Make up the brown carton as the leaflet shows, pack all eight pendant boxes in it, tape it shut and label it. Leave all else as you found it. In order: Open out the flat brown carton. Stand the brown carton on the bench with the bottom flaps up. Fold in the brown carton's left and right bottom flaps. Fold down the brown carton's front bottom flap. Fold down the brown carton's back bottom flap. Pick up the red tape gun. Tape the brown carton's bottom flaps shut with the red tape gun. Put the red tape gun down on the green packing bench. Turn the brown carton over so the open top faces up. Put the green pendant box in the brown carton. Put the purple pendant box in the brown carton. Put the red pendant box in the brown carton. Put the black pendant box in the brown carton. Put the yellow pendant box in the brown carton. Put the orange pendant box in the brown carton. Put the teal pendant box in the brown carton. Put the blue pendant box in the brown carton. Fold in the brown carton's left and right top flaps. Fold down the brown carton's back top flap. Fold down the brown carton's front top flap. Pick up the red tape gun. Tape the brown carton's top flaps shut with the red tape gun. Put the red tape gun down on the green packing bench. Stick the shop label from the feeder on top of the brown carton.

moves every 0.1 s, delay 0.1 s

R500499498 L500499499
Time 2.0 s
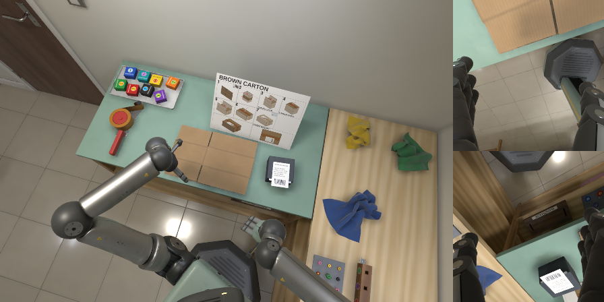C570 R533756259500600499422500562126t500425645i523574647m500574647r477574647e582676200 L443758325500600500578499438126t500576645i523426647m500426647r477426647e395681266

R500498499 L500498498
R500496499e500496501 L500495498e500496501
R500492498e500492501 L500491499e500492501
R500488498e500488501 L500487499e500488501
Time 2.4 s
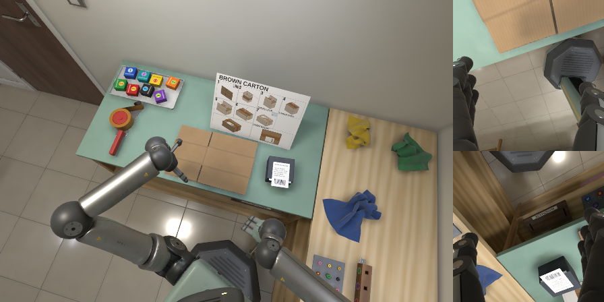C570 R533755259500600499422500562126t500425645i523574647m500574647r477574647e582675200 L443756325500600499578499438126t500576645i523426647m500426647r477426647e395681266

R500484498e500485501 L500484498e500484501
R501481499e500481501 L501480498e500481501
R501478499e500479500 L501477498e501479501
R500474499e498478499 L500474499e502477500
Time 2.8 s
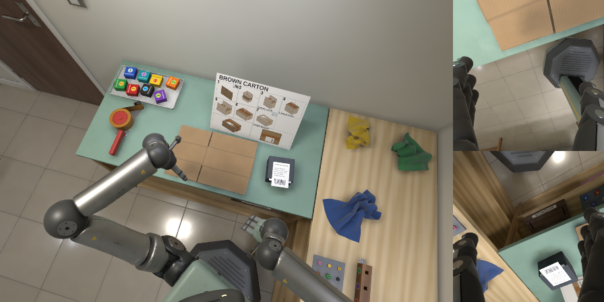C570 R533748259500600499422500562126t500425645i523574647m500574647r477574647e582668200 L443749325500600499578499438126t500576645i523426647m500426647r477426647e395674266

R500474498e498478499 L500474499e503477499
R500477498e499479500 L500477499e501478500
R500478498e500479501 L500478498e501479501
R500479499e500480501 L500479498e500480501
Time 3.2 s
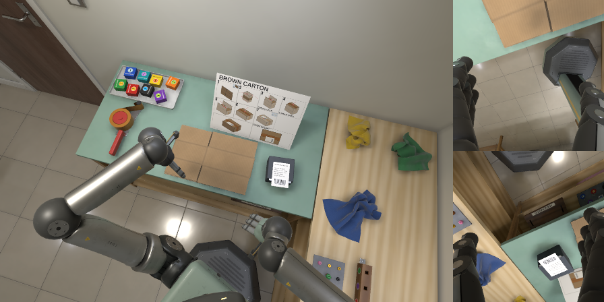C570 R533737259500600499422500562126t500425645i523574647m500574647r477574647e581659200 L443738325500600499578499438126t500576645i523426647m500426647r477426647e396664266

R500479499e499479501 L500478499e501479501
R500479498e499480501 L500479499e501479501
R500479498e500480501 L500479498e500480501
R500481498e500480501 L500480498e499481502
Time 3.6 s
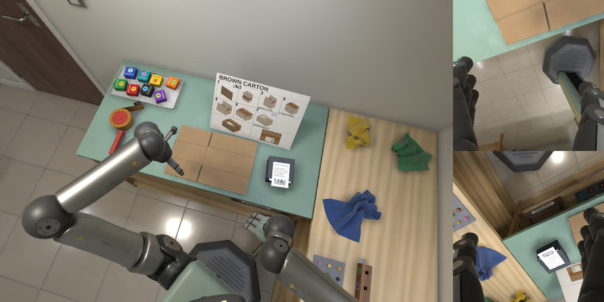C570 R533728259500600499422500562126t500425645i523574647m500574647r477574647e581650200 L443729326500600499578499438126t500576645i523426647m500426647r477426647e396655265

R500479498e500479501 L500479498e500480501
R500479499e500480501 L500479498e501479501
R500479499e500480501 L501478499e501479501
R500479498e500479501 L501478499e501479502
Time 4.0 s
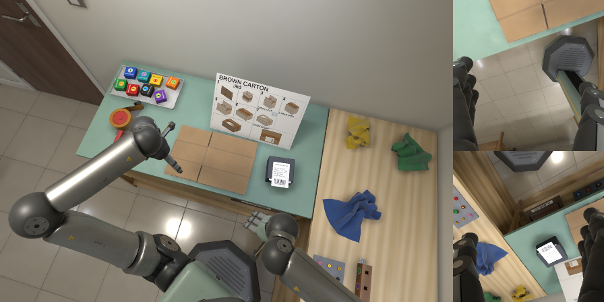C570 R532719259500600499422500562126t500425645i523574647m500574647r477574647e581641200 L443720325500600499578499438126t500576645i523426647m500426647r477426647e396646265

R500479498e500479500 L500478498e500479501
R500479498e500480501 L500479498e500480501
R500479498e500480500 L500479498e501480501
R501479499e500480501 L500479498e501480501
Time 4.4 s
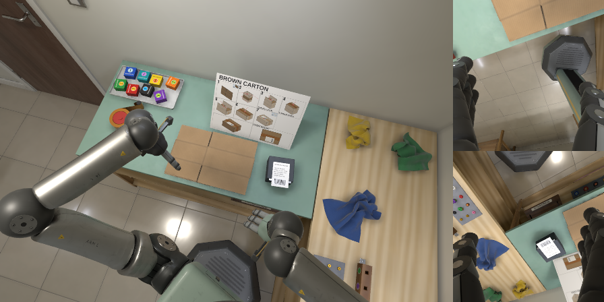C570 R532709259500600499422500562126t500425645i523574647m500574647r477574647e581631200 L443711325500600499578499438126t500576645i523426647m500426647r477426647e396637266

R501479499e499480501 L500479498e501480501
R500479498e500480501 L500479499e500480501
R500480498e500480501 L500479499e501480501
R500480498e500480501 L500479498e501480501
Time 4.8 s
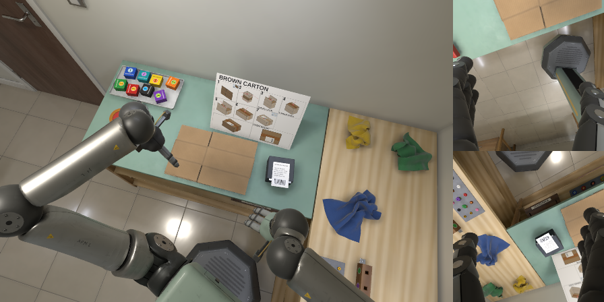C570 R533700259500600499422500562126t500425645i523574647m500574647r477574647e581622200 L443702326500600499578499438126t500576645i523426647m500426647r477426647e396627265

R500479498e500480501 L501479498e500480501
R500481498e500480501 L501480498e500481502
R500479498e500479501 L500479498e500480501
R500478498e499479500 L500478498e501479501
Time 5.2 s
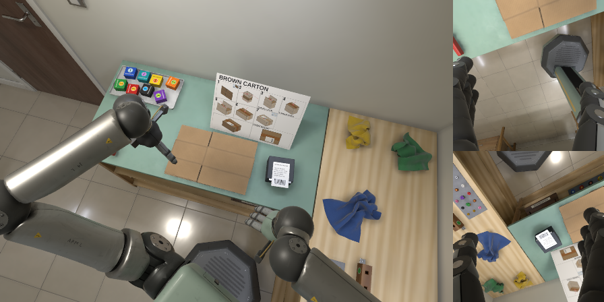C570 R533692259500600499422500562126t500425645i523574647m500574647r477574647e581613200 L443693325500600499578499438126t500576645i523426647m500426647r477426647e396619266

R500479498e500480501 L500479498e501480501
R500479498e500480501 L500478498e501479501
R501479498e500479501 L500478498e501479501
R501481498e500480501 L500480498e500480502
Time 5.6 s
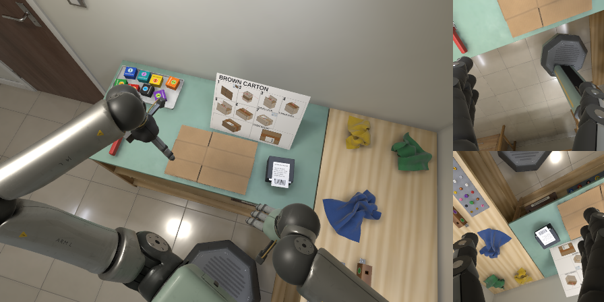C570 R532682259500600499422500562126t500425645i523574647m500574647r477574647e581604200 L443684325500600499578499438126t500576645i523426647m500426647r477426647e396609265

R500483499e501481503 L500483498e499482503
R500487499e501485503 L500487499e498485504
R500492498e501490502 L500491499e500490502
R500496498
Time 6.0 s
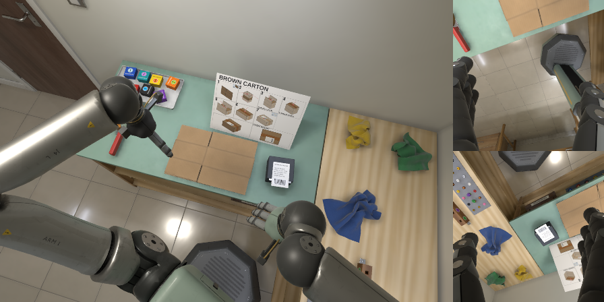C570 R533676259500600499422500562126t500425645i523574647m500574647r477574647e582596200 L443678326500600499578499438126t500576645i523426647m500426647r477426647e395602266

hold
hold
hold
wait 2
B499503499
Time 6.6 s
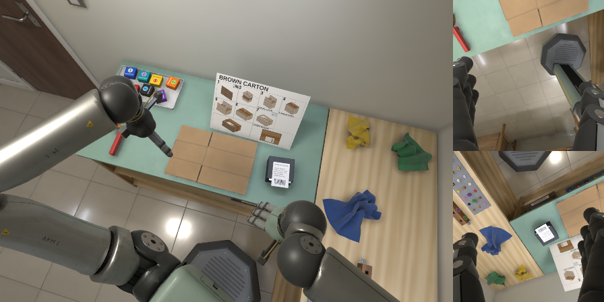C570 R533676259500600499422500562126t500425645i523574647m500574647r477574647e582595200 L443677326500600499578499438126t500576645i523426647m500426647r477426647e395601266

B498509498
B497519496
B495528495
L496500501 B493537493
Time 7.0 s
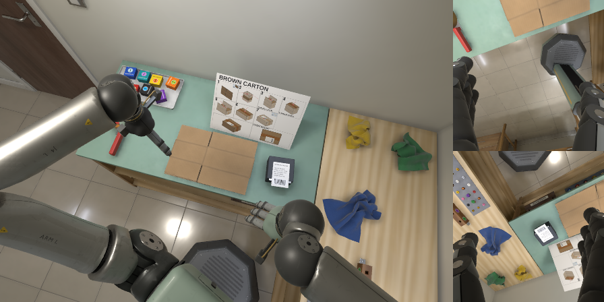C570 R531676260500600500422500563126t500425645i523574647m500574647r477574647e578595202 L441677327500600500578500437126t500576645i523426647m500426647r477426647e392601268

B492544491
B491551490
B490555489
B489556488
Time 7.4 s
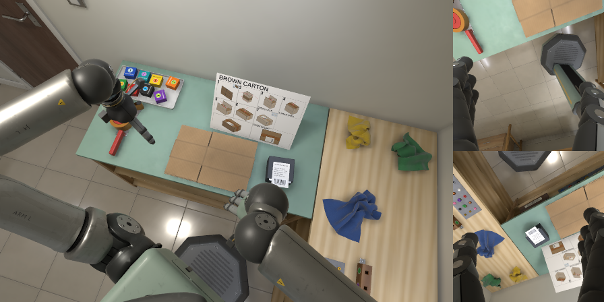C570 R515676268500600499424500565126t500425645i523574647m500574647r477574647e561595208 L427677338500600500576500435126t500576645i523426647m500426647r477426647e377601280

B489558488
B489558488
B490556489
B491553489
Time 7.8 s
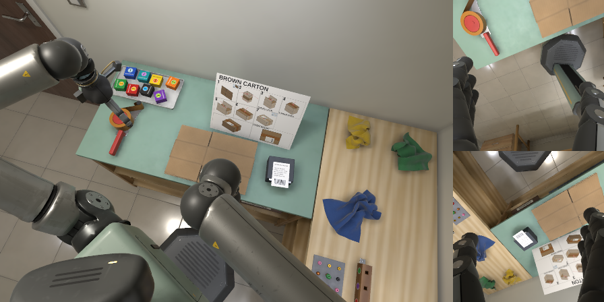C570 R494676280500600499426501567126t500425645i523574647m500574647r477574647e539595218 L409677352500600499574499433126t500576645i523426647m500426647r477426647e358601296

B491549490
B492543491
B493535493
B495527495
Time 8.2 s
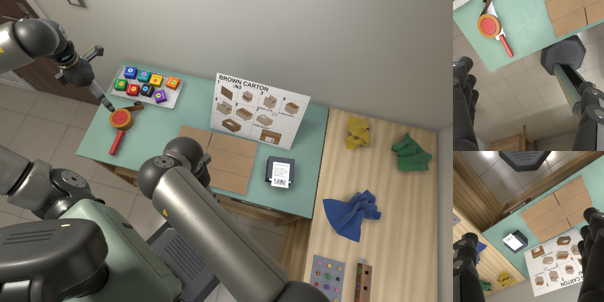C570 R477676291500600499428501570126t500425645i523574647m500574647r477574647e521595226 L394677365500600499572499430126t500576645i523426647m500426647r477426647e342600310

B496518496
B498508498
hold
hold
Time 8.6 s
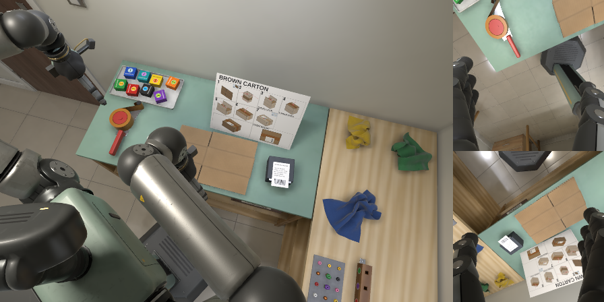C570 R470675295500600499429501571126t500425645i523574647m500574647r477574647e514595229 L389677370500600499571499430126t500576645i523426647m500426647r477426647e336600316

hold
hold
hold
R507512503502500500500t500502500i500498500m500498500r500498500 L505511493500485498500
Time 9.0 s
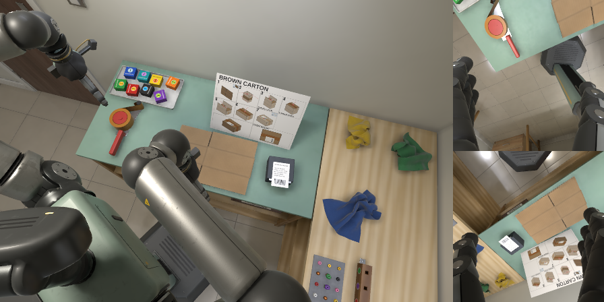C570 R472676294500600499429500571126t500425645i523574647m500574647r477574647e514595230 L390677369500600499571500430126t500576645i523426647m500426647r477426647e336600316

R519526506503500501500t500506500i500494500m500494500r500494500 L515522487500470497500e491510507
R525535510504501501500i500495500m500495500r500495500 L521530490498461496500e492514514
R526540515505502501500i500496500m500496500r500496500 L523536494497454495500
R524542519505503502500t500503500i500496500m500496500r500496500 L521539498496451495500
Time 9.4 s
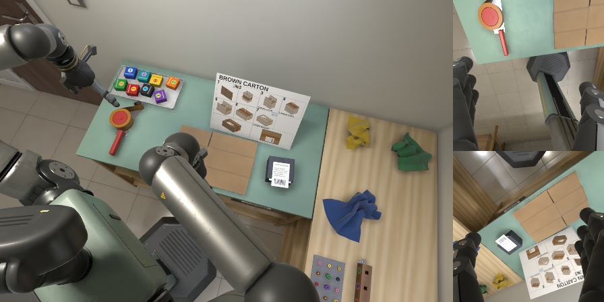C570 R477685297499600503429497571121t500430645i523568647m500568647r477568647e520600232 L394686367504600499592496462126t500576645i523426647m500426647r477426647e333605320

R521544522505503502500t500503500i500496500m500496500r500496500e517524515 L519541500495450494500
R521544521505502501500 L518541501494450494500
R522543520505502501500t500501500i500500499m500500499r500500499 L518541500493451495500
R523543519505503501500t500509502i500496501m500496501r500496501 L519540499491451495500
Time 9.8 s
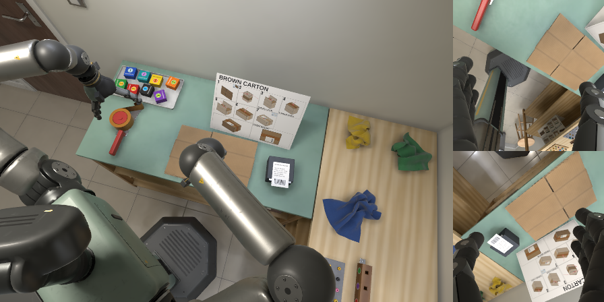C570 R488705307496599510432491573113t500433645i523564647m500564647r477564647e528611238 L404704367513599497593488535126t500576645i523426647m500426647r477426647e329619333

R524543519505503501500t500501500i500500499m500500499r500500499 L519540499491452495500
R524544520505502501500t500504501i500497501m500497501r500497501e512529513 L519541500490452496500
R523543521505502501500t500498498i500501499m500501499r500501499e510529512 L518541501488452496500
R522543521506502501500t500498499e510531511 L517541501487452495500
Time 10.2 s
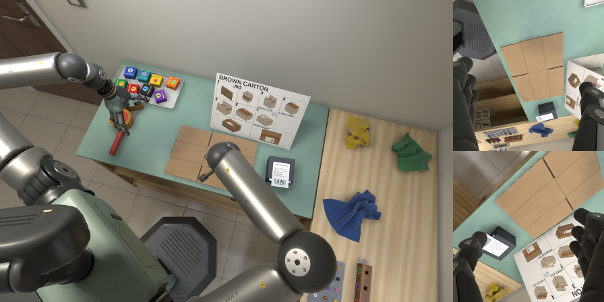C570 R498725317495599516436484575108t500436646i523562647m500562647r477562647e534624244 L413723368522597496545493589126t500576645i523426647m500426647r477426647e328635345

R522543520505503502500e509533511 L517541501487453495500
R523543520505503502500i500501500m500501500r500501500e508533510 L517540501486453496500
R523543520505502502500 L517541500485454496500
R523543520505502502500 L518541500484454495500
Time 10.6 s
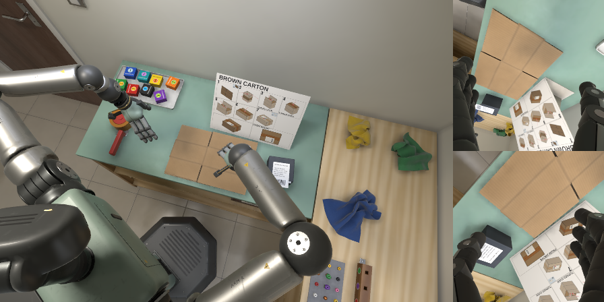C570 R506742326493597522439478576110t500435645i523563646m500563646r477563646e538638249 L420739369531595495483511598126t500576645i523426647m500426647r477426647e329655351

R523543521506503501500 L518542500483453495500
R522542521506503501500e500536510 L518541499482455495500
R522542520505502502500e497536511 L518542498481456495500
R521542520505502502500e494537512 L519542498480456494500e506544494
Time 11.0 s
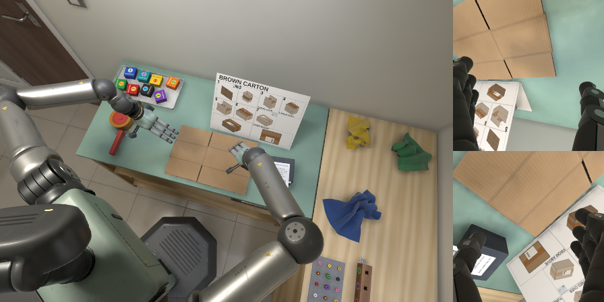C570 R518764338491595531443470576111t500435645i523564647m500564647r477564647e540655253 L429761369541591496422537550126t500576645i523426647m500426647r477426647e330676352

R521540519505502502500 L519541498480456494500e507543491
R517533516504502502500 L516533499483463495500
R513525512503501501500e493534505 L511525497487473496500
R507513506502501500500 L506514498493485498500
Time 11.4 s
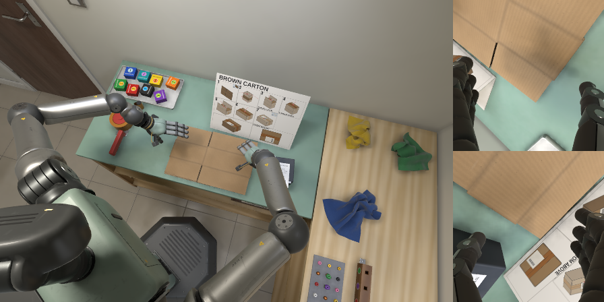C570 R527782346489593536446464576111t500435645i523564647m500564647r477564647e537670257 L437779369550587499414549483126t500576645i523426647m500426647r477426647e333694349

R503504500 L502503498498495499500
R500498499501500500500
hold
L500499499
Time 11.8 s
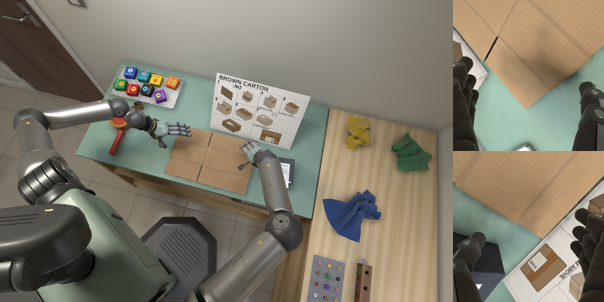C570 R529785348489592538447462576111t500435645i523564647m500564647r477564647e536675258 L439782369551586500419549468126t500576645i523426647m500426647r477426647e333699347

hold
R500499498
R500498497
hold
hold
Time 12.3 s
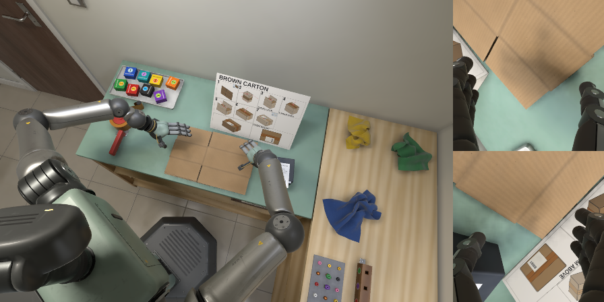C570 R529785348489592538447462576111t500435645i523564647m500564647r477564647e536675257 L439782369551586500419549468126t500576645i523426647m500426647r477426647e333699347

hold
R505497502497512506500t500504500i500496500m500496500r500496500 L499496500501497504500
R511495505494523512500t500505500i500495500m500495500r500495500 L498494501502494507500
R513494506493526513500i500495500m500495500r500495500 L498493501503493508500
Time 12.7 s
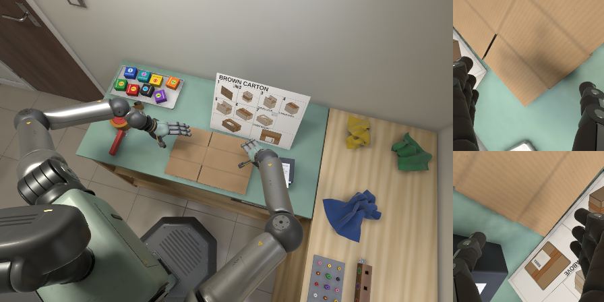C570 R530784349488592536459462583108t500436645i523562647m500562647r477562647e536676258 L439781369548588502418546466126t500576645i523426647m500426647r477426647e334699347

R511495504493523511500i500495500m500495500r500495500 L498494501502494507500
R505496502496513507500t500502499 L499496500501497504500
hold
Rt500503499
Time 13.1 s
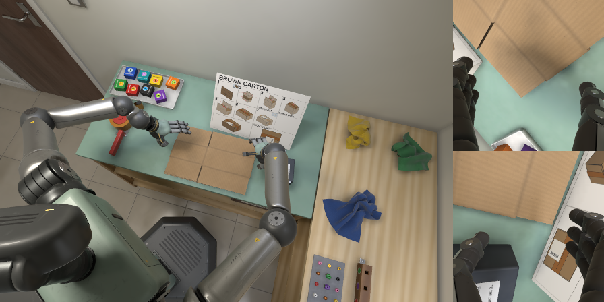C570 R534783351484593533488465593099t500440645i523556646m500556646r477556646e533679261 L438780370540591507417540462126t500576645i523426647m500426647r477426647e337700349

R500499497500500499500t500503501i500497501m500497501r500497501
Rt500499500i500499500m500499500r500499500
Rt500501500
R500499499i500501500m500501500r500501500
hold
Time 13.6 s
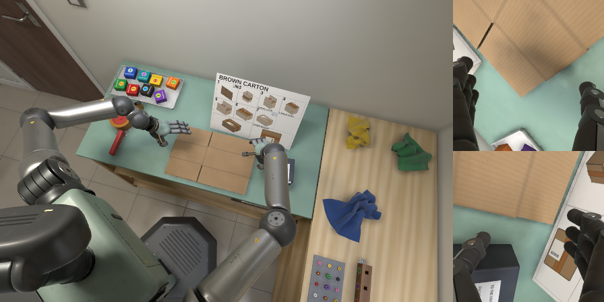C570 R534783351485593532488466593095t500442645i523555647m500555647r477555647e533679261 L438780370540591507417540462126t500576645i523426647m500426647r477426647e337701349

L500499498
L500498496
hold
hold
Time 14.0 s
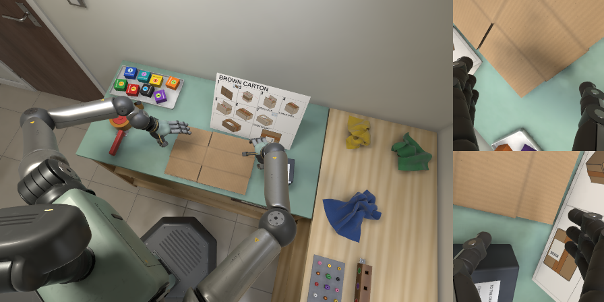C570 R534783351485593532487466593095t500443645i523556647m500556647r477556647e533679261 L438780370541591507417540462126t500576645i523426647m500426647r477426647e337701349

hold
R500516498 L500517499
R499531497 L500532499
R499530497 L499531498
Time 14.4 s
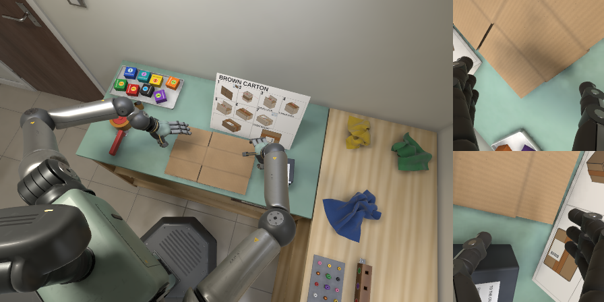C570 R534785351485593532487466593095t500443645i523556647m500556647r477556647e532681261 L438783370540591507417540462126t500576645i523426647m500426647r477426647e337702348

R500521498 L499522499
R500513498 L500513499
R499508498 L500508498
R500505498 L500505498
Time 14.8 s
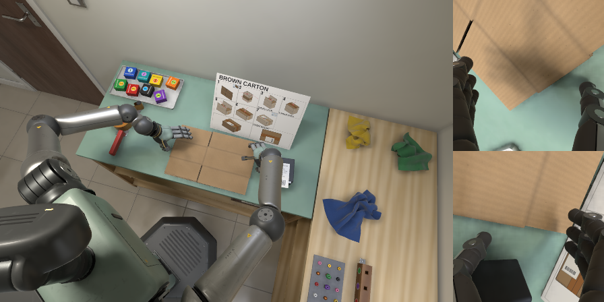C570 R534796351485593532488466593095t500443645i523556647m500556647r477556647e527689263 L438794370540591507417540462126t500576645i523426647m500426647r477426647e338708346

R500503498 L500503499
hold
Rt500499500
hold
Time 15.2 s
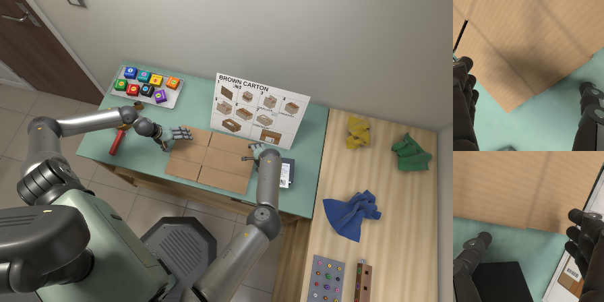C570 R534797351485594532487466593095t500443645i523556647m500556647r477556647e526690264 L438795369540591507417540462126t500576645i523426647m500426647r477426647e339709345

hold
R495499499 L506499497
R490496501t500498501 L512500496
R489496502 L514500495
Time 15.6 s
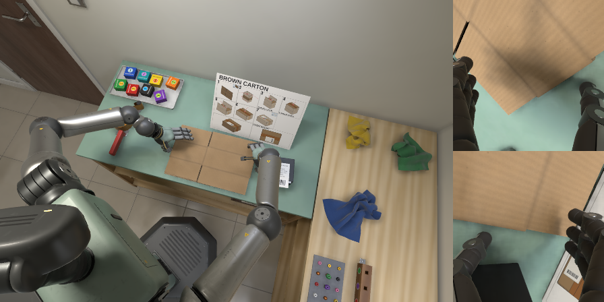C570 R532797351485594532487466593095t500443645i523556647m500556647r477556647e526690264 L440795369540591507417540462126t500576645i523426647m500426647r477426647e340710345

R490497501 L511500495
R490498500t500501500 L510499496
R491498501 L508499496500499498500t500498501
R490497501501500503500 L506496496498499491500
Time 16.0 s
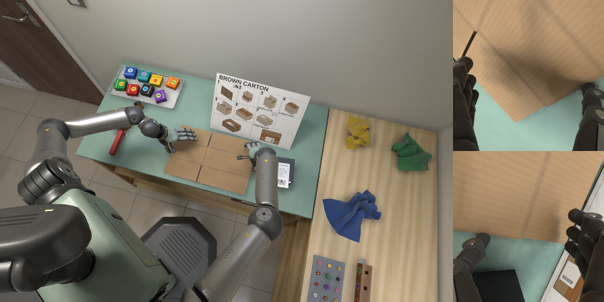C570 R529797352485594532487466593098t500440645i523556647m500556647r477556647e526689264 L444796368540592507416539462126t500579643i523426647m500426647r477426647e344713345

R488495501501500505500 L503493497495499482500t500493503
R487493501502501506500t500505500e501498501 L500492498494499476500t500489505
R487491502502501507500t500507501 L498491498493499473500t500485507
R488490502502501508500t500509501 L496491499493499471500t500481509
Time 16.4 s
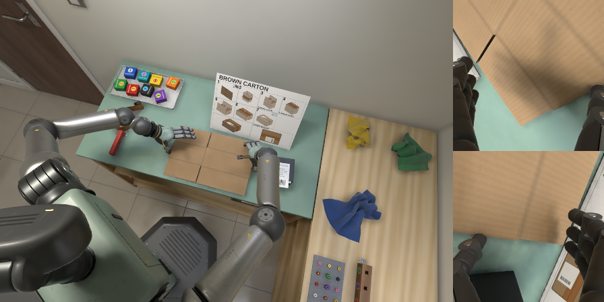C570 R528795352481592533488464593102t500436644i523556647m500556647r477556647e527688263 L443792368559581501426554459126t500587639i523426647m500426647r477426647e336708343

R490489502502501509500t500511501 L494493500493498470500t500479510
R491486501502502508500t500512502 L493495501494497472500t500476511
R492484501502502508500t500512502 L492497501495497474500t500474511
R492482501t500512502 L493499501497497478500t500474510
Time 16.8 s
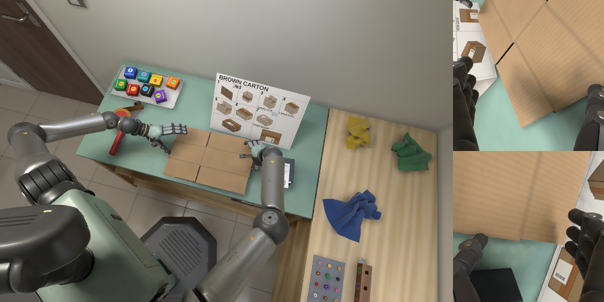C570 R528789352474590535490462592099t500439644i523556647m500556647r477556647e530686262 L438789369582556493448571452126t500584641i523426647m500426647r477426647e327704337

R492480502501502505500t500512502 L495500501498497482500t500473510
R490478502502502504500 L500501501499497487500t500474508
R489479501t500508501 L503500500t500477507
R490486500502501502500 L504498499
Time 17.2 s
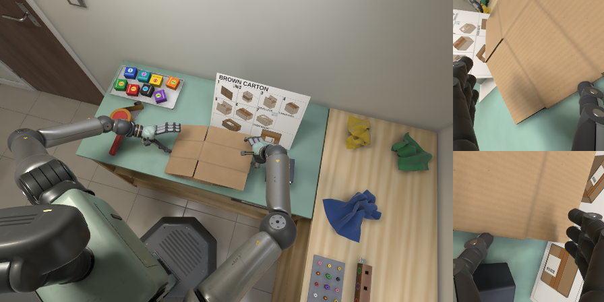C570 R527780353471588536492460591092t500446645i523556647m500556647r477556647e534682259 L434789370590542492460576449126t500572646i523426647m500426647r477426647e326708333

Rt500504500 L505497498t500484504
Rt500503500 Lt500487504
Rt500501500 Lt500489503
R493499499t500500501 L505496497500498496500t500491503
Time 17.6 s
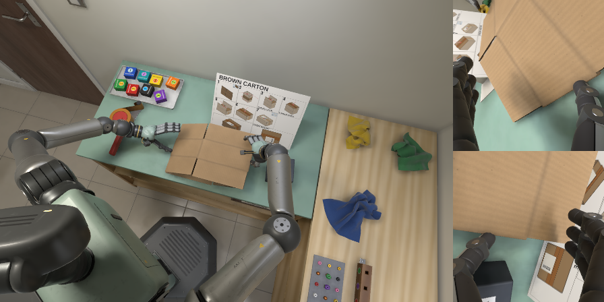C570 R527778353471588537492459591090t500448645i523556647m500556647r477556647e536680257 L434790370591541493461577449125t500569648i523426647m500426647r477426647e326709332

R493490492505501500500t500499501 L505496490502497494500t500492502
R492479484510500498500t500498501 L505495482504495492500t500493502
R491471474516500496500t500499500 L505494473506493491500t500494502
R491467468521499494500t500499500e533501433 L506493467508492490500t500496501
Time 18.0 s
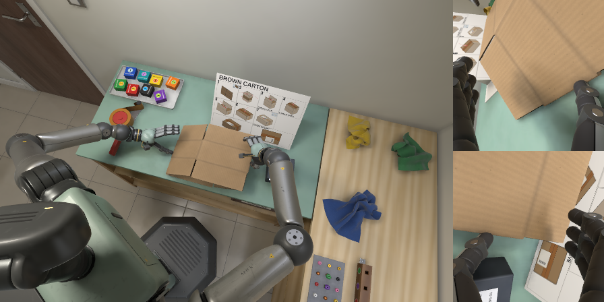C570 R525771349474585545489451586094t500444645i523556647m500556647r477556647e542678249 L435789366593536498467581452125t500569647i523426647m500426647r477426647e324710329

R490466462525498492500 L507494462510491489500t500497501
R488468457529498490500 L508496458511490489500t500499500
R483471454531498489500 L510496454510490488500t500499500
R480475452531498489500t500500499 L512496452510490489500t500501500
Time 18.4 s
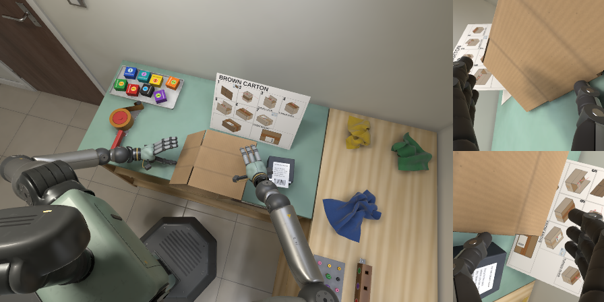C570 R522757332483565574478424561095t500443645i523556647m500556647r477556647e554679216 L437787350596522514485591462126t500570647i523426647m500426647r477426647e320715312

R478479457528498490500e493523439 L512497456509492491500t500501500
R477485465524499492500e491521459 L511498465506495493500t500501500
R475490477517499494500 L510499475503497495500
R475493490510499497500t500501501 L506499486t500499500
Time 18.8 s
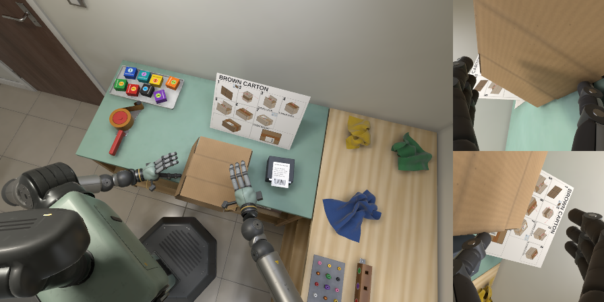C570 R513748316489535593464411529096t500442644i523556647m500556647r477556647e552687190 L442786333596510526498596472126t500574646i523426647m500426647r477426647e321723295

R483500498505495504500 L502499494t500499500
R496509498504486514500 Lt500499500
R507512496503480521500 L500500498t500499500
R511511495503478523500
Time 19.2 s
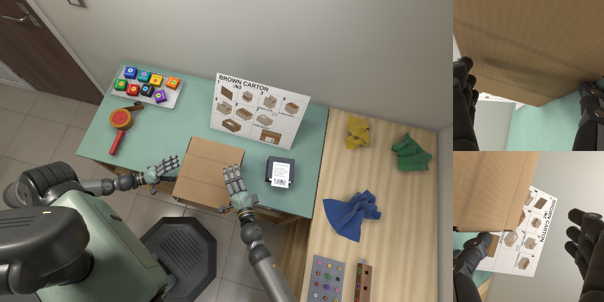C570 R508749314473525593472406517094t500444645i523556647m500556647r477556647e551691187 L443786331596508526499596472126t500575645i523426647m500426647r477426647e322724292

R511510497503478523500t500499500 Lt500500501
R511513498503477523500
R509516501503478521500
R507521502502479520500t500499500
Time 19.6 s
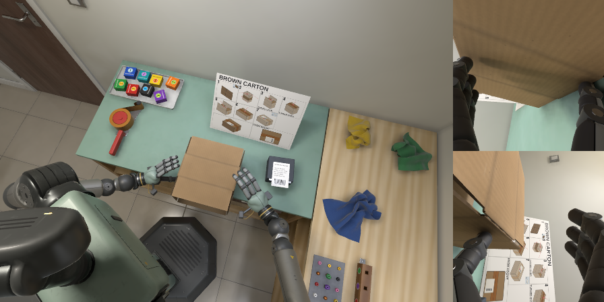C570 R513754313438506578502400509095t500443645i523556647m500556647r477556647e550696194 L443786330596508526499596472126t500575646i523426647m500426647r477426647e322724292

R506525501502482518500 Lt500500499
R503529500502488513500 Lt500501499
R499527500502493507500 L501499499
R493517501501497503500t500498500 L503499499t500502499
